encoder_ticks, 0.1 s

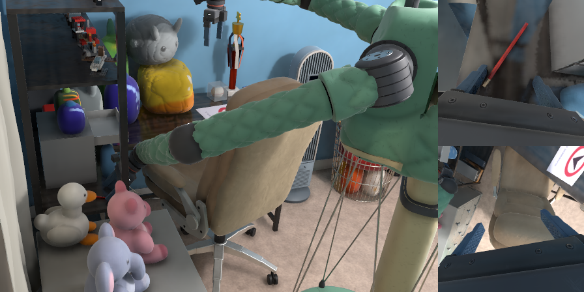R joints 92 46 -82 108 94 -98 63, 743 -181 538, 0 0 -100, 0 -100 0, 110. L joints 65 26 -104 66 29 -66 111, 956 249 16, 52 44 -73, 65 -76 0, 90. Torso joints 828. Camera 49 1486 1074, 31 -82 -49, -92 -39 7
3094,2567,1116,3281,3116,928,2766,110,2789,2341,870,2802,2376,1297,3305,90,828

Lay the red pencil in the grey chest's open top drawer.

3094,2566,1117,3281,3116,927,2766,110,2787,2339,869,2796,2376,1300,3304,50,827
